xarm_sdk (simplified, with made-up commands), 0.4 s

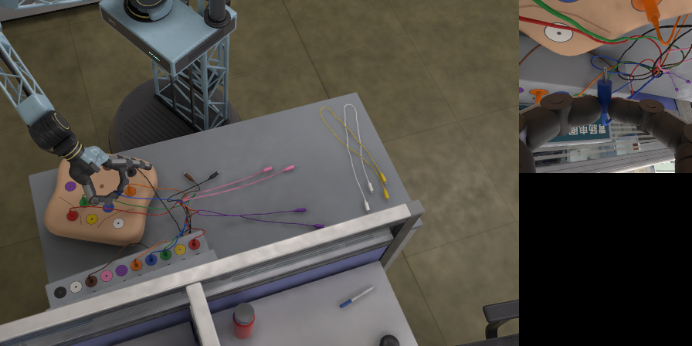R 573 417 188, -18 63 -75, -98 -10 15, 5, tips 0 -16 158, 30 112 167, 0 12 161, -30 111 167. Base. Camera 952 1186 1811, -39 -28 -88, -67 74 6
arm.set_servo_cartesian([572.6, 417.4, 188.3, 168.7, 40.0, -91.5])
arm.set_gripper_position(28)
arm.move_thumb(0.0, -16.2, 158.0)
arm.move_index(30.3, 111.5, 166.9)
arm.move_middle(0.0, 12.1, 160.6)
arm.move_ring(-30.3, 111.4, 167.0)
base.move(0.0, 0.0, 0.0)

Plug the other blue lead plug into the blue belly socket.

arm.set_servo_cartesian([595.3, 408.7, 169.2, 166.4, 48.1, -81.9])
arm.set_gripper_position(0)
arm.move_thumb(0.0, -12.5, 156.2)
arm.move_index(30.3, 111.3, 167.2)
arm.move_middle(0.0, 5.6, 157.0)
arm.move_ring(-30.3, 111.1, 167.4)
base.move(0.1, 0.0, 0.0)
